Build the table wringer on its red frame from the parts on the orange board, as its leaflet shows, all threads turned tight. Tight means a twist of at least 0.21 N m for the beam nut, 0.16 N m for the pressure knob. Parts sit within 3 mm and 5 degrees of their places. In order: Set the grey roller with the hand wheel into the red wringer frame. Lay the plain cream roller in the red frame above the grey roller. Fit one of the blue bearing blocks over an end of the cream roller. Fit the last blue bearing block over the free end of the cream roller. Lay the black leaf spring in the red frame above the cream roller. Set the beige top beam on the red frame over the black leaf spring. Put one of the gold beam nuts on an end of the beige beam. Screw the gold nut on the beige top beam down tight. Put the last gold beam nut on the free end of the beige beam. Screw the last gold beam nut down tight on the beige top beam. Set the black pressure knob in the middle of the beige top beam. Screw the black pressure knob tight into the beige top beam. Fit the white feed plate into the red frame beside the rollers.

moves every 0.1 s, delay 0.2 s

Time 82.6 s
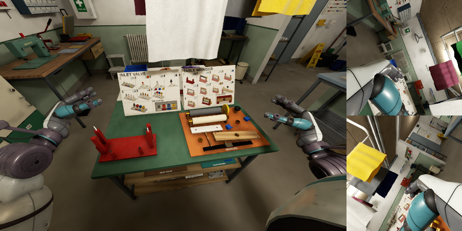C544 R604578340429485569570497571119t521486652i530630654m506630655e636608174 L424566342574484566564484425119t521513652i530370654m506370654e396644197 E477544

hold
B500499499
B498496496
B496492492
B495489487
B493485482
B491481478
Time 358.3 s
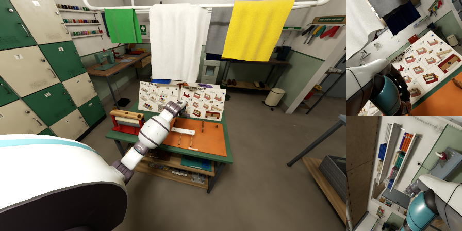C539 R661587208524485596597497475119t521486652i530630654m506630655e532632104 L514641435511590541473543414032t521467653i530415654m505415654e431649311 E537539

L445488500498488496500
L445488500498488495500
L444489500498487495500
L444489500498487496500
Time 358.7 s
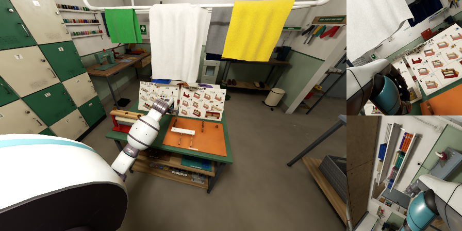C539 R661587208524485596597497475119t521486652i530630654m506630655e532632104 L492635435511590541491542410032t521467653i530415654m505415654e424650305 E537539

L444489500499488496500
L444490500498488496500
L445491500496488496500
L445490501493487497500
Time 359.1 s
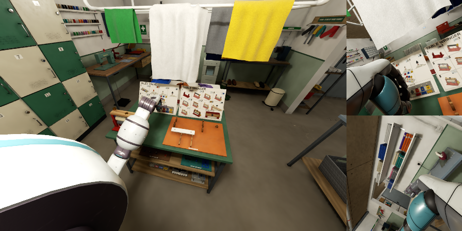C539 R661587208524485596597497475119t521486652i530630654m506630655e532632104 L471631435511590541507541409032t521467653i530415654m505415654e420651302 E537539

L445491501491487498500
L445491502490488498500
L445492502488488499500
L444493502487487500500
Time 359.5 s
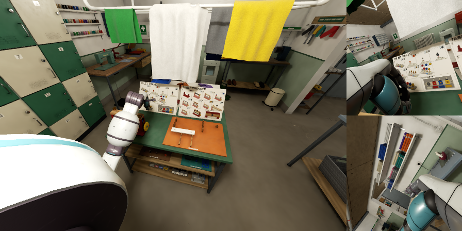C539 R661587208524485596597497475119t521486652i530630654m506630655e532632104 L446627435508594533527529408032t521467653i530415654m505415654e415648304 E537539

L445495502487487501500
L445498502487487501500e483481519
L446502502487487502500
L450507502488488502500
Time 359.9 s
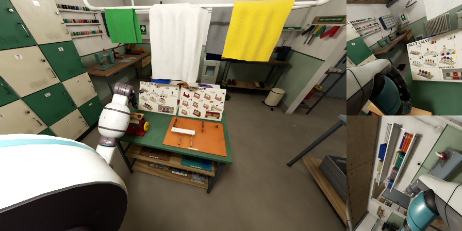C539 R661587208524485596597497475119t521486652i530630654m506630655e532632104 L425626435505598518541515410032t521467653i530415654m505415654e411643310 E537539

L464515502490490502500t501476493m501508498
L479517501492493502500
L492511500496496502500
hold
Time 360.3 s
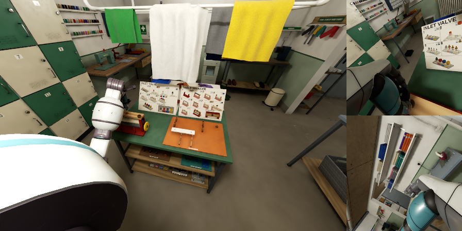C539 R661587209524485596597497475119t521486652i530630654m506630655e532632104 L407630435502600503555502416032t521467653i530415654m505415654e406637315 E537539

L500499500500500501500
L500500500
L501502500
L503508500500501501500
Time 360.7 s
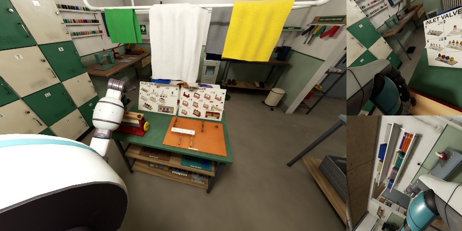C539 R661587209525485596597497475119t521486652i530630654m506630655e532632104 L406631435500600501557501418032t520467653i530415654m506414654e405636316 E537539

L504512500499501501500
L503511500
L501507500
L501504500
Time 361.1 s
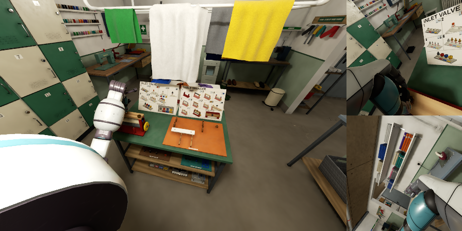C539 R661587208525485596597497475119t521486652i530630654m506630655e532632104 L407635435499600500556501417032t520467653i530415654m506414654e405637315 E537539

L502502500
L500502501
L498502501
L497502500500500500500
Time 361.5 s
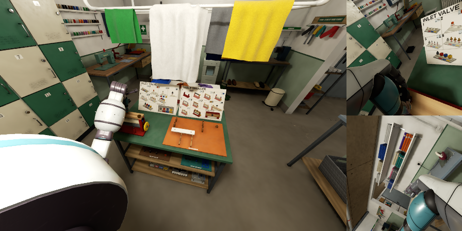C539 R661587209525485596597497475119t521486652i530630654m506630655e532632105 L407636435499600500556501417032t520467653i530415654m506414654e406638315 E537539

L498502498
L500502497
L502502498
L502503499
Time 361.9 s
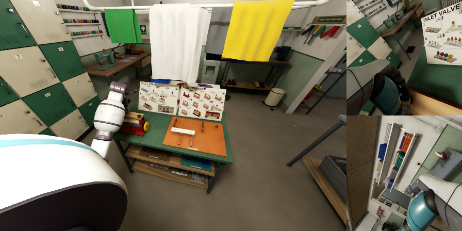C539 R661587208525485596597497475119t521486652i530630654m506630655e532632104 L406636435499600500556501417032t520467653i530415654m506414654e406638314 E537539

L501505500
Lt502478494
hold
L501500500
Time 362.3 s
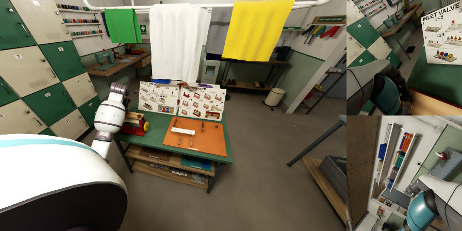C539 R661587208525485596597497475119t521486652i530630654m506630655e532632104 L407638435499600501556501417032t520467653i530415654m506414654e406638313 E537539

hold
L501501500
L501503500
L501505500t502481495i499512497m501507498
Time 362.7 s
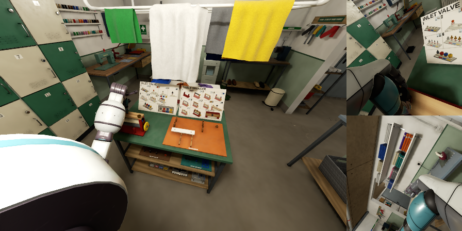C539 R661587208525485596597497475119t521486652i530630654m506630655e532632104 L407638435499600500556501417032t520467653i530415654m506414654e406638314 E537539

L500506500t502485496i499510497m501506498
L500505499500503500500t502488497i499508498m501505498
L501503499500514500500t501490498i500507499
L500501498499527500500i500507499m501504499
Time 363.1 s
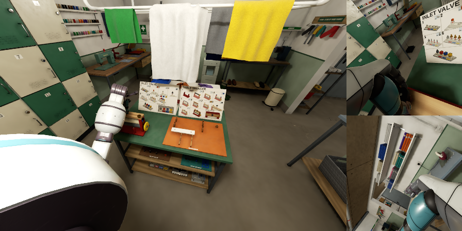C539 R661587208525485596597497475119t521486652i530630654m506630655e532632104 L407640435499600501555501416033t521468653i529415654m506414654e406639313 E537539

L500501497499542500500t501488497i500508498
L499502497499553499500
L499501497499557499500t501489498m500505499
L498501497499556498500
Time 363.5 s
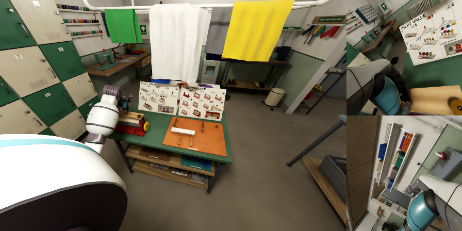C539 R661587208524485596597497475119t521486652i530630654m506630655e532632104 L407640435497600500513501401033t521468653i530415654m506414654e398637309 E537539

L498500497499556498500t501487497i499510498m500506499
L497500497498556498500t501486497e482466524
L497500498498557499500t501487497
L497500499498556499500t501490498i500507499m501505499
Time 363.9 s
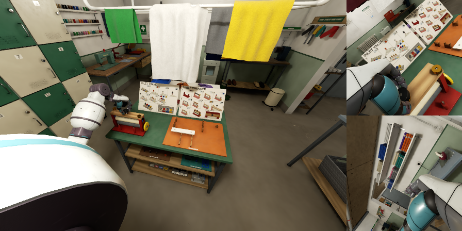C539 R661587208524485596597497475119t521486652i530630654m506630655e532632104 L406640434497600501438499422033t520467653i530415654m506413654e384626310 E537539

L497500499498547499500t501496500i500502500m500501500
L498500499499532499500t501500500i500499500m500499500
L499500499499507500500i500499500m500499500
L500500499499483500500t500500499i500499500m500499500
